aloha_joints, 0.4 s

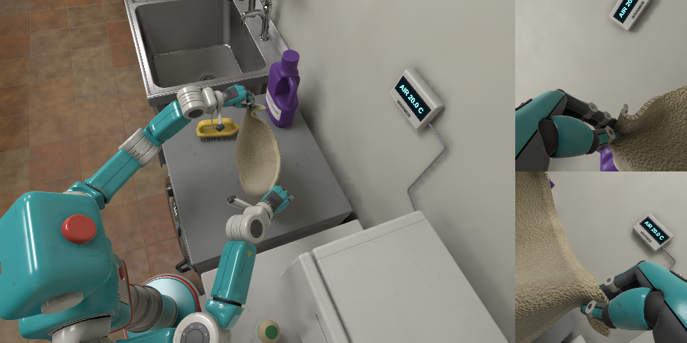R joints 112 14 -96 73 62 -37 57, 494 60 268, 39 32 -86, 80 35 49, 0, tips 10 24 83, 15 33 83, 1 35 85, -8 28 81, -18 46 72. L joints 78 47 -26 77 41 -59 13, 507 302 326, 64 5 -76, -76 -8 -65, 0, tips 10 -26 83, 15 -34 83, 4 -34 84, -8 -28 80, -17 -30 72. Torso joints 369. Camera 301 -180 906, 23 43 -87, 94 -34 8
[1.363, 0.813, -0.447, 1.340, 0.723, -1.038, 0.229, 0.00, 0.010, -0.026, 0.083, 0.015, -0.034, 0.083, 0.004, -0.034, 0.084, -0.008, -0.028, 0.080, -0.017, -0.030, 0.072, 1.946, 0.253, -1.681, 1.269, 1.086, -0.648, 0.988, 0.00, 0.010, 0.024, 0.083, 0.015, 0.033, 0.083, 0.001, 0.035, 0.085, -0.008, 0.028, 0.081, -0.018, 0.046, 0.072, 0.369]

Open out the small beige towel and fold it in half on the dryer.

[1.424, 0.661, -0.532, 1.148, 0.302, -1.025, 0.475, 0.00, 0.013, -0.054, 0.068, 0.013, -0.020, 0.076, 0.003, -0.023, 0.078, -0.008, -0.028, 0.080, -0.018, -0.030, 0.072, 1.977, 0.172, -1.686, 1.145, 0.908, -0.685, 1.078, 0.00, 0.013, 0.050, 0.070, 0.012, 0.019, 0.076, 0.004, 0.022, 0.078, -0.008, 0.028, 0.081, -0.018, 0.045, 0.072, 0.369]
